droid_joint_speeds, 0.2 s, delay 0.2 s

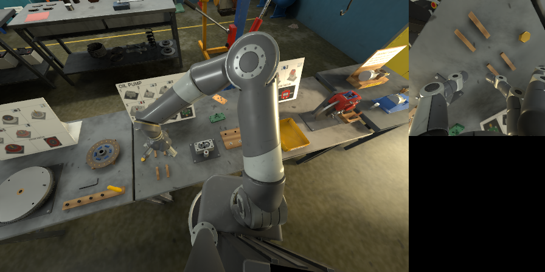R joints -15 40 59 117 -61 59 17, 274 416 99, 0 -1 -100, 38 92 -1, 38, tips 0 -32 176, 30 122 159, 0 29 178, -30 122 159. Torso joints 759. Base. Head 8 60. Camera 6 166 791, 50 7 -87, 14 -99 0

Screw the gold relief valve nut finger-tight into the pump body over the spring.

[-0.63, 0.34, -0.24, -0.62, -0.13, 0.23, 0.39, 0.75, 0.000, 0.000, 0.000, 0.000, 0.000, 0.000, 0.000, 0.000, 0.000, 0.000, 0.000, 0.000, 0.002, 0.000, 0.000, 0.00, 0.00, 0.00]
